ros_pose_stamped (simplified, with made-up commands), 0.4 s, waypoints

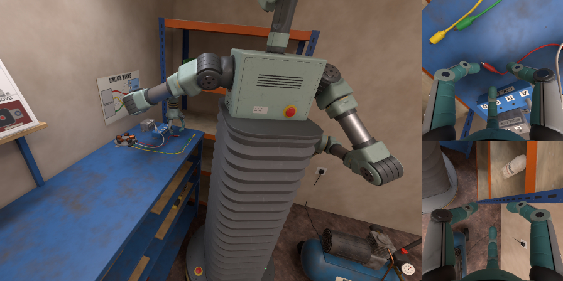R 200 -316 838, 55 25 -80, 64 -74 21, 59, tips 0 -38 146, 32 19 147, -32 19 147. L 412 366 897, -1 -4 -100, -94 35 -1, 55, tips 0 36 145, 29 -17 145, -30 -18 145. Base. Camera -654 284 1427, 87 -12 -48, -9 -99 9
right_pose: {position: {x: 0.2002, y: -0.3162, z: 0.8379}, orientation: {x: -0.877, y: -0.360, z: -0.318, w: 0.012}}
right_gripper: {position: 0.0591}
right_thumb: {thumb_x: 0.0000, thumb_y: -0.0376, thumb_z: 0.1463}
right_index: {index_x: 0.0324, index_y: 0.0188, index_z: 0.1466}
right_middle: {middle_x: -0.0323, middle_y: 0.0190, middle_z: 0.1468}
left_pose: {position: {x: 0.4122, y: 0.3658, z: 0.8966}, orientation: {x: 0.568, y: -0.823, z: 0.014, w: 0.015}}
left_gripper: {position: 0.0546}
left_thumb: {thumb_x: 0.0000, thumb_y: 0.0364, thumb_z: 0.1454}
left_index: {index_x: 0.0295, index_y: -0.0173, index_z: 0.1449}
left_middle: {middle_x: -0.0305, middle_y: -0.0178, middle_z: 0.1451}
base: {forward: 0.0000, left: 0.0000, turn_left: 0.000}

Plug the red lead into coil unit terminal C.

right_pose: {position: {x: 0.2004, y: -0.3165, z: 0.8377}, orientation: {x: -0.876, y: -0.358, z: -0.323, w: 0.014}}
right_gripper: {position: 0.0597}
right_thumb: {thumb_x: 0.0000, thumb_y: -0.0384, thumb_z: 0.1471}
right_index: {index_x: 0.0324, index_y: 0.0194, index_z: 0.1467}
right_middle: {middle_x: -0.0334, middle_y: 0.0194, middle_z: 0.1467}
left_pose: {position: {x: 0.4160, y: 0.3778, z: 0.8961}, orientation: {x: 0.545, y: -0.838, z: 0.012, w: 0.003}}
left_gripper: {position: 0.0600}
left_thumb: {thumb_x: 0.0000, thumb_y: 0.0387, thumb_z: 0.1463}
left_index: {index_x: 0.0328, index_y: -0.0193, index_z: 0.1461}
left_middle: {middle_x: -0.0336, middle_y: -0.0188, middle_z: 0.1464}
base: {forward: -0.0002, left: 0.0000, turn_left: 0.000}
